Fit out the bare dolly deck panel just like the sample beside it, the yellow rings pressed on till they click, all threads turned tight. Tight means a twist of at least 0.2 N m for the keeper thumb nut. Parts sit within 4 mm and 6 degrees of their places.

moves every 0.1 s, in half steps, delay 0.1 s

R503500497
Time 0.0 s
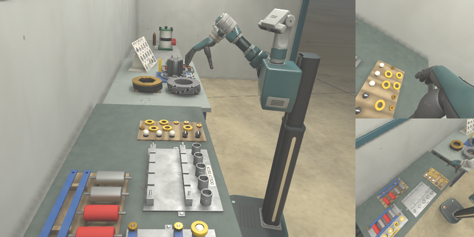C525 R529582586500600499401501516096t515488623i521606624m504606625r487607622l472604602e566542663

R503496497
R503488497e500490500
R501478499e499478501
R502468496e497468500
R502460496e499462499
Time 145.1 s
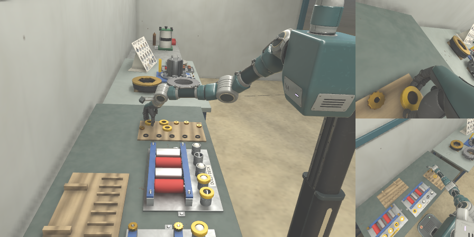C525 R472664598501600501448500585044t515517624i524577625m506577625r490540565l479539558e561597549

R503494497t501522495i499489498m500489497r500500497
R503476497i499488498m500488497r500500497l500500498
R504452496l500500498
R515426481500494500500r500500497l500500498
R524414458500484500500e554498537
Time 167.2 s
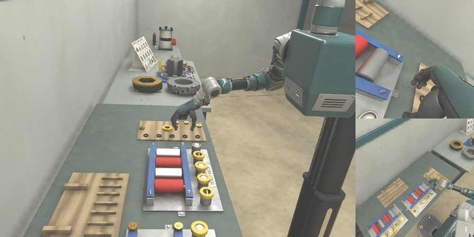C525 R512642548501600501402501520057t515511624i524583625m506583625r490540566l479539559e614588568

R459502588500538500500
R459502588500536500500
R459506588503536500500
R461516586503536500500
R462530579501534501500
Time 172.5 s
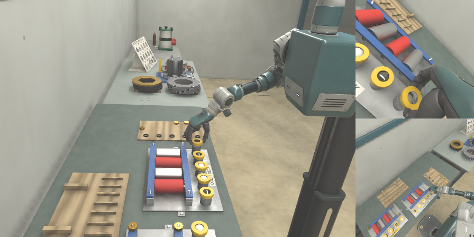C525 R530650527501600501403501478043t515518624i524576626m506576625r490542556l478541551e624583569

R501500499
hold
R501502499500500497500
R500506500
R500510500499500499500
R500514497
R502516496
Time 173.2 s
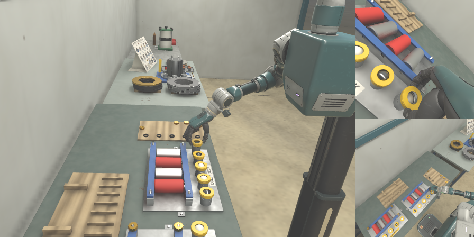C525 R530652527502600500403502478043t515518624i524576626m506576625r490542556l478541551e624583569

R503516497
R501508499
hold
hold
R500502497t504536488i498480495m499482494r500501501
R500506497t506552476i497471491m499473490l500500501
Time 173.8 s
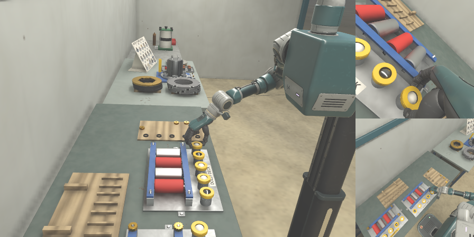C525 R531655527502600500403502478043t515518624i524576626m506576625r490542556l478541551e624584568

R501512499t507554473i497470490m499472488r500501500
R501516499t507555472i496469489m500471488l500501500
R501522499i496469490
R501528499m500472489r500500499
R501532499
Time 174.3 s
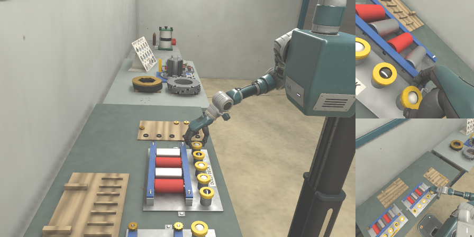C525 R530656527501600500402501478041t515518624i525574625m507574624r490543556l478542551e624585568

R503534497
Rt506555473i496472491m498474490
Rt504544484i497479494m499480494
R506518500t501516497i499493499m500493499
R506506500t501500500i500501500m501501500
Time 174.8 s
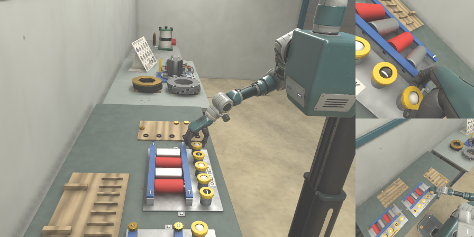C525 R530656527500600500403500478041t515517624i525573625m506573623r490543556l478542551e623586567

R504492499t501499500i500502500m501501500
R506482497t500499500i500502500m500501500
R503482497t500507500i498499500m499501501r500497510l501497508
Rt501522497i498491499m499493499r500497508l501497507
Rt503539489i497481497m499483496r500499504l501499503
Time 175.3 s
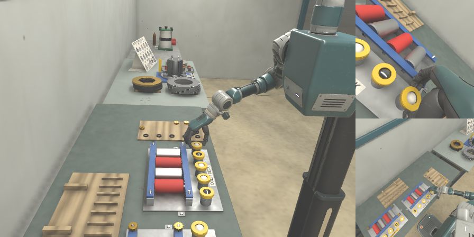C525 R530654527502600500403502478045t515517624i525577625m506578625r490541561l478540555e624584568

Rt506551477i497471492m499474491r500501497l501501498
R500498497t505546481i497474493m499477492
Rt504539486i497479495m500482494r500500497l501501498
Rt503530491i497484496m500486496r500501497l500500498
R500498497t502522494i498488497m500490497l500500498
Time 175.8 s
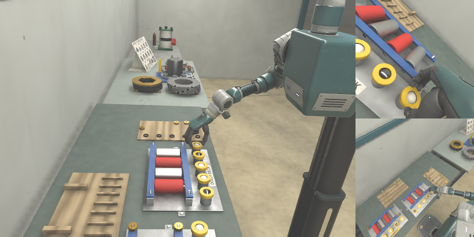C525 R530653527502600500403502478033t515525624i524572625m506574624r490541559l479541554e623583569

Rt501509498i499496499m500497499r500501497l500500498
R501504499t501505499i499500500m500499500l500501498
Rt501502499i499501500r500501498
Rt501500500m501500500
Rt501499500i500502500m500501500r500500501l500500501
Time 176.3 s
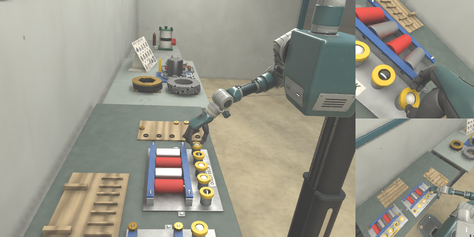C525 R530653527502600500403502478034t515524623i523572624m506575624r490542556l478542552e624583569

Rt500498501i500502501r500499503l501499502
Rm500502501r500499504l501499503
Rt500498501i500502501r500500502
Rt500496500i500503500r500500502
R501504499t500493500i501505500m500502500r500498503l500500502
R503502500t500491500i501506500m500503500r500498504
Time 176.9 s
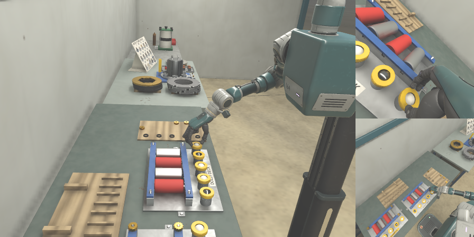C525 R530653527502600500403502478038t515523624i523575625m506577625r490541561l479540555e624583569

R504498499t500491501
R503486497t500492501r500500502l500500502
R502474496t500497500r500500502
R500466497l500500502
R501466499t500501500r500501501
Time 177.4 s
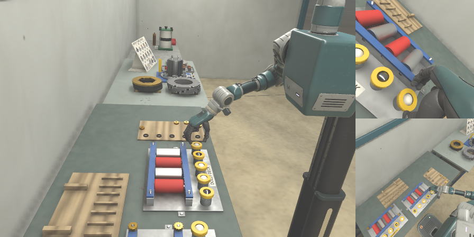C525 R530647527502600500403502478051t515513624i524579625m506579625r490540565l478540558e624581570

R501478499l500499502
hold
R500500497
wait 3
R500500497
hold
hold
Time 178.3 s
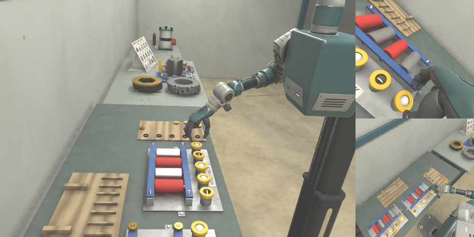C525 R530645527502600500403502478050t515514624i524579625m506579625r490541566l478539560e623579571

hold
Rt500497500i499504501m500495498
R500500497t500489501i496513502m499479488
Rt500480500i494521500m499467469
Rt500478498i493520497m500472460
Rt501485498i495512497m501486467
Rt500492498m501499483
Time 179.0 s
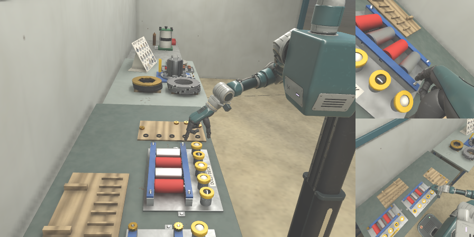C525 R530645527502600500403502478068t515491624i516604624m506544584r490541566l478539560e623580571

Rm500500491
Rt500499500m500500495
R499498501t500508502i500498501
R488492508t500514502i499492502
R474486519t500515500i499489502
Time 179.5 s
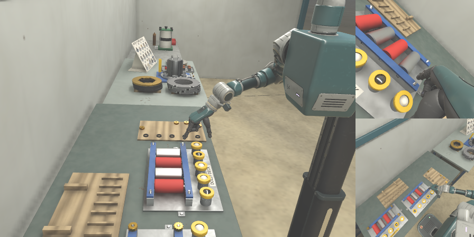C525 R529644528502600500403502478059t515498625i515600625m506544574r490541566l478539560e622579572

R451484538500504500500t500511496i500488501
R430488554500512500500t500509490i500489495
R420494561501522501500t501511484i500491491
R420496561501530501500t501509486i501490484
R423498561501536501500t500509491i501490486
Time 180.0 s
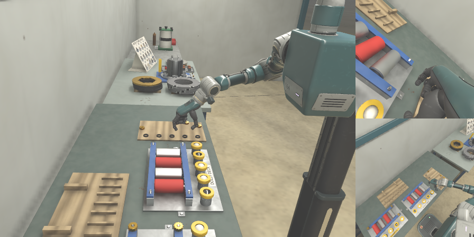C525 R510642544502600500400502496031t516516608i516580613m506544574r490541566l478539560e611580574

R425498560501536501500t500504497i501490492
R425498560501536501500t500504499i500497497
R423498561501536501500t501503500i501497500
R423498561501536501500t500507499i501493498m500500499r500500499l501500499
R425500560503536500500t501500500i500498500m501500500r499500500l501500500
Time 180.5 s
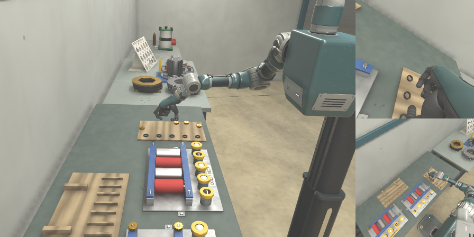C525 R491642559501600500403501526021t517522606i517572607m506544574r490541566l479539560e595590568

R425502560503536500500t500504499i500495498m500500499l500500499
R425506560501536501500t500498501i499502501m500500501r500500501l500499500
R426514559501536501500i500502501
R430526557501536501500t500498500
R438544550504532502500
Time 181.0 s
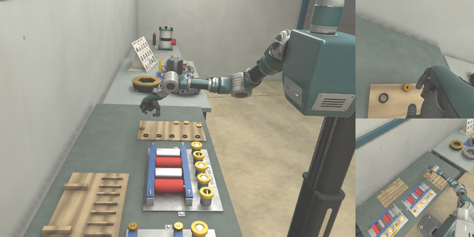C525 R469647578502600500419501559021t516522606i517572608m506544575r490540566l479538559e573596557

R451560541504526502500
R472558523501516501500l500501500
R491546508501506501500
R501524501
R504508499
